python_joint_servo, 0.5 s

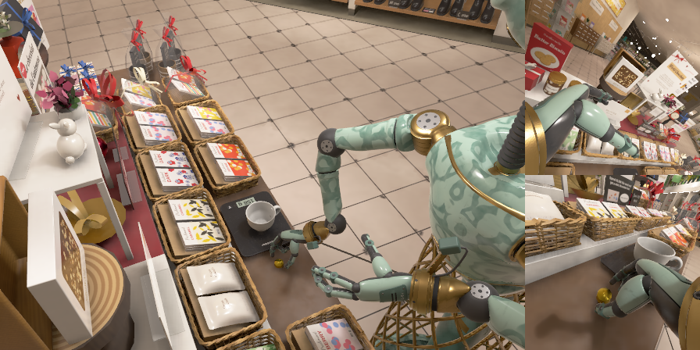R joints 67 40 39 95 -1 66 15, 392 -257 24, 47 26 -85, 48 -88 0, 26, tips 13 12 105, 13 66 105, 5 36 62. L joints 140 65 50 139 26 26 -1, 400 57 462, 22 -96 -14, -96 -24 17, 81, tips 13 10 103, 18 -89 104, 3 -89 105. Torso joints 742. Camera 635 415 1046, -20 -69 -70, -95 30 -2
right.servo_j([1.162, 0.693, 0.684, 1.651, -0.017, 1.160, 0.256])
right.gripper.move(0.026)
right.move_thumb(0.013, 0.012, 0.105)
right.move_index(0.013, 0.066, 0.105)
right.move_middle(0.005, 0.036, 0.062)
left.servo_j([2.439, 1.133, 0.876, 2.427, 0.456, 0.445, -0.014])
left.gripper.move(0.081)
left.move_thumb(0.013, 0.010, 0.103)
left.move_index(0.018, -0.089, 0.104)
left.move_middle(0.003, -0.089, 0.105)
torso.move(0.742)

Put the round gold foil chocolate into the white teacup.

right.servo_j([1.126, 0.651, 0.695, 1.571, -0.007, 1.128, 0.268])
right.gripper.move(0.021)
right.move_thumb(0.013, 0.015, 0.104)
right.move_index(0.013, 0.063, 0.105)
right.move_middle(0.005, 0.037, 0.063)
left.servo_j([2.438, 1.133, 0.877, 2.426, 0.454, 0.444, -0.013])
